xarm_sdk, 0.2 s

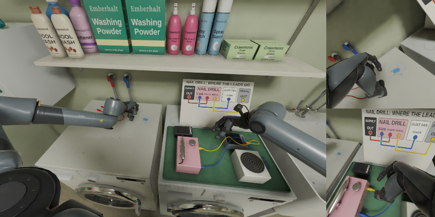R 547 -102 160, -36 46 -81, 93 10 -35, 16, tips 17 24 124, 26 69 125, 6 44 75, -13 41 67. L 582 359 105, 14 -2 -99, -97 -20 -14, 14, tips 17 -25 107, 26 -68 109, 6 -44 75, -13 -40 67. Base. Camera 130 26 628, 71 23 -66, 31 -95 0
right.set_servo_cartesian([546.8, -101.9, 160.3, -156.7, -27.6, 84.9])
right.set_gripper_position(145)
right.move_thumb(16.7, 23.5, 123.6)
right.move_index(25.5, 69.0, 125.2)
right.move_middle(5.6, 43.8, 74.6)
right.move_ring(-13.1, 40.5, 66.7)
left.set_servo_cartesian([581.6, 359.2, 105.4, -172.1, -3.0, -79.0])
left.set_gripper_position(127)
left.move_thumb(17.1, -25.2, 107.4)
left.move_index(25.9, -67.9, 109.3)
left.move_middle(5.6, -44.2, 74.9)
left.move_ring(-13.1, -40.2, 66.6)
base.move(0.0, 0.0, 0.0)

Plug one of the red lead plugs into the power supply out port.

right.set_servo_cartesian([546.9, -101.8, 160.3, -156.7, -27.6, 84.9])
right.set_gripper_position(144)
right.move_thumb(17.0, 23.3, 123.3)
right.move_index(25.6, 68.9, 125.2)
right.move_middle(5.6, 43.8, 74.5)
right.move_ring(-13.1, 40.5, 66.0)
left.set_servo_cartesian([594.1, 410.4, 90.0, -173.7, -2.2, -78.3])
left.set_gripper_position(128)
left.move_thumb(17.0, -25.2, 107.4)
left.move_index(26.0, -68.3, 109.2)
left.move_middle(5.6, -44.2, 74.6)
left.move_ring(-13.2, -40.4, 66.1)
